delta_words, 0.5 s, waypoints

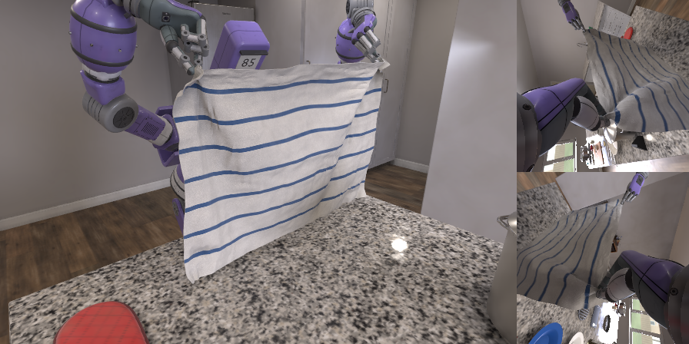R -111 13 568, 30 76 -58, 89 0 46, 0, tips 14 40 125, 16 53 126, 7 45 63, -10 43 56. L 329 13 911, 49 76 -43, 66 0 75, 0, tips 15 -39 125, 16 -53 126, 6 -45 63, -10 -43 56. Camera 476, -1 34 94, 100 2 0

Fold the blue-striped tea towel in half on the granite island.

R right 39 up 14 near 49 tipnear 8 ccw 1 tipright 4t502518494i504481493m500500500r500499501 L right 39 up 14 near 49 tipnear 6 cw 1 tipright 7t502478491i504522491m500500500r500501500
